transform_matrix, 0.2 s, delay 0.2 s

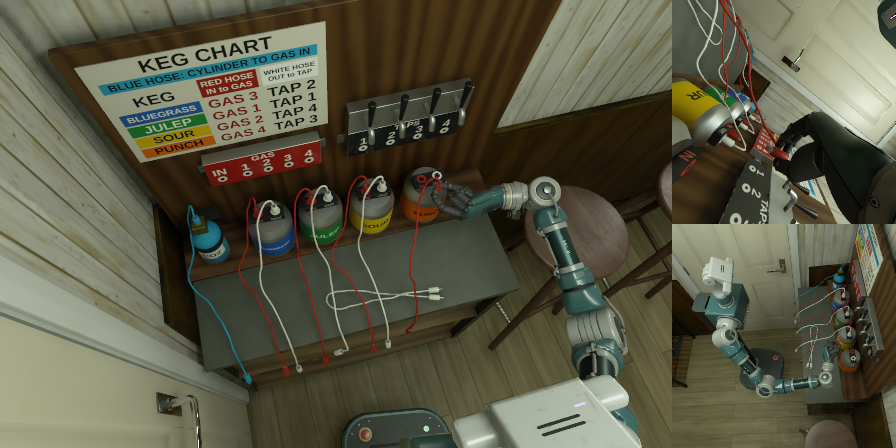R 628 -73 1110, 65 75 -7, -76 65 -5, 10, tips 15 35 124, 23 61 126, 7 60 125, -10 43 56, -22 42 51. Base. Camera 121 217 2057, 42 -4 -91, -9 -100 0
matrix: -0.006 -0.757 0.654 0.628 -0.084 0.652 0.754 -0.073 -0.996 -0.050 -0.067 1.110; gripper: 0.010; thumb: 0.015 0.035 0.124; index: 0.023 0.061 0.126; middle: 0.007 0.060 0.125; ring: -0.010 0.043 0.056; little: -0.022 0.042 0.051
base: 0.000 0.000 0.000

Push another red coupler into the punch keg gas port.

matrix: -0.041 -0.589 0.807 0.710 -0.063 0.808 0.586 -0.067 -0.997 -0.026 -0.070 1.085; gripper: 0.000; thumb: 0.018 0.058 0.115; index: 0.021 0.049 0.121; middle: 0.006 0.049 0.120; little: -0.021 0.041 0.051
